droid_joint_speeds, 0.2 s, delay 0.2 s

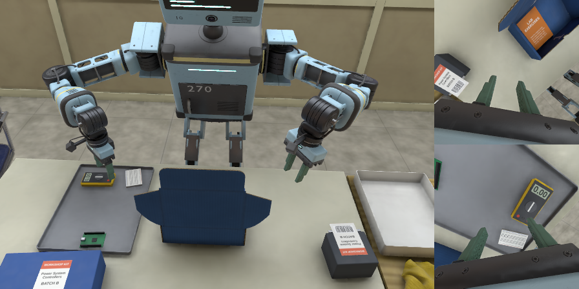R joints 89 69 -67 117 80 -91 92, 434 -352 107, 0 0 -100, -72 -69 0, 77. L joints 119 47 -78 88 98 -96 -12, 558 262 247, -1 -17 -99, -82 -56 10, 40. Torso joints 400. Base. Camera 1314 71 934, -78 -3 -62, -5 100 1

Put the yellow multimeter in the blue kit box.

[-0.05, 0.08, -0.01, 0.03, -0.03, 0.06, -1.09, 0.28, 0.00, 0.00, 0.00, 0.00, 0.00, 0.00, 0.00, 0.64, 0.000, 0.000, 0.000, 0.00]
